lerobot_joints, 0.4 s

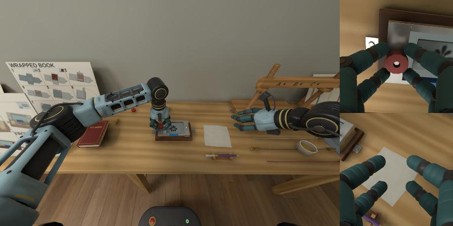R joints 93 103 -89 137 -92 48 -84, 442 -288 981, 62 35 -71, 50 -87 1, 24, tips 19 -20 131, 19 20 131, -19 20 131, -19 -20 131. L joints 80 21 -81 87 80 -94 161, 488 46 877, 0 0 -100, 10 -100 0, 16, tips 18 16 131, 19 -16 131, -19 -16 131, -19 16 131. Torso joints 635. Base. Head 0 46. Camera 134 -1 1337, 69 0 -72, 0 -100 0
{"right_j1.pos": 92.5, "right_j2.pos": 103.1, "right_j3.pos": -89.1, "right_j4.pos": 137.0, "right_j5.pos": -92.4, "right_j6.pos": 47.8, "right_j7.pos": -84.5, "right_grip.pos": 21, "right_thumb_x.pos": 18.7, "right_thumb_y.pos": -20.1, "right_thumb_z.pos": 131.3, "right_index_x.pos": 18.6, "right_index_y.pos": 19.9, "right_index_z.pos": 130.9, "right_middle_x.pos": -18.6, "right_middle_y.pos": 20.2, "right_middle_z.pos": 131.2, "right_ring_x.pos": -18.6, "right_ring_y.pos": -19.9, "right_ring_z.pos": 131.2, "left_j1.pos": 79.7, "left_j2.pos": 21.3, "left_j3.pos": -81.4, "left_j4.pos": 87.4, "left_j5.pos": 80.1, "left_j6.pos": -94.3, "left_j7.pos": 160.5, "left_grip.pos": 14, "left_thumb_x.pos": 18.2, "left_thumb_y.pos": 16.2, "left_thumb_z.pos": 131.2, "left_index_x.pos": 18.6, "left_index_y.pos": -15.8, "left_index_z.pos": 131.0, "left_middle_x.pos": -18.6, "left_middle_y.pos": -15.9, "left_middle_z.pos": 131.2, "left_ring_x.pos": -18.6, "left_ring_y.pos": 16.3, "left_ring_z.pos": 130.9, "t1.pos": 635.2, "forward.pos": 0.0, "left.pos": 0.0, "turn_left.pos": 0.0, "pan.pos": 0.1, "tilt.pos": 45.9}

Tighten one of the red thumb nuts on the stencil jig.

{"right_j1.pos": 92.5, "right_j2.pos": 103.1, "right_j3.pos": -89.2, "right_j4.pos": 137.0, "right_j5.pos": -92.4, "right_j6.pos": 47.8, "right_j7.pos": -84.4, "right_grip.pos": 21, "right_thumb_x.pos": 18.7, "right_thumb_y.pos": -19.9, "right_thumb_z.pos": 131.3, "right_index_x.pos": 18.6, "right_index_y.pos": 20.0, "right_index_z.pos": 131.0, "right_middle_x.pos": -18.6, "right_middle_y.pos": 20.4, "right_middle_z.pos": 131.2, "right_ring_x.pos": -18.6, "right_ring_y.pos": -20.5, "right_ring_z.pos": 131.0, "left_j1.pos": 80.4, "left_j2.pos": 21.4, "left_j3.pos": -82.5, "left_j4.pos": 87.3, "left_j5.pos": 80.9, "left_j6.pos": -93.6, "left_j7.pos": 157.6, "left_grip.pos": 5, "left_thumb_x.pos": 18.2, "left_thumb_y.pos": 11.2, "left_thumb_z.pos": 131.2, "left_index_x.pos": 18.6, "left_index_y.pos": -10.8, "left_index_z.pos": 131.0, "left_middle_x.pos": -18.6, "left_middle_y.pos": -10.9, "left_middle_z.pos": 131.2, "left_ring_x.pos": -18.6, "left_ring_y.pos": 11.3, "left_ring_z.pos": 130.9, "t1.pos": 635.5, "forward.pos": -0.1, "left.pos": 0.1, "turn_left.pos": 0.0, "pan.pos": 0.0, "tilt.pos": 45.9}
